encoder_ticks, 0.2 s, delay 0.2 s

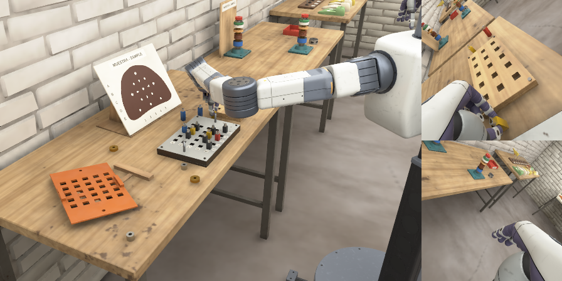R joints 118 74 -73 128 -94 113 -106, 398 -341 327, 0 0 -100, 88 -48 0, 96, tips 15 -12 123, 21 106 124, 4 106 125, -13 107 122, -28 104 102. L joints 65 74 -69 82 112 -61 -53, 546 434 41, 0 1 -100, -61 79 1, 2, tips 15 -35 124, 16 -59 125, 6 -43 73, -10 -40 65, -21 -39 59. Torso joints 656. Base. Camera -732 1107 726, 77 -40 -49, -46 -89 0
3393,2896,1216,3508,974,3337,847,96,15,-12,123,21,106,124,4,106,125,-13,107,122,-28,104,102,2785,2885,1259,2982,3323,1355,1440,2,15,-35,124,16,-59,125,6,-43,73,-10,-40,65,-21,-39,59,656,0,0,2048

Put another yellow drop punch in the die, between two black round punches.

3393,2896,1217,3509,974,3337,848,96,15,-12,123,21,106,124,4,106,125,-13,107,122,-28,104,102,2807,2900,1275,2995,3321,1321,1457,0,16,-44,121,17,-51,122,6,-43,69,-9,-40,61,-20,-40,54,656,0,0,2048
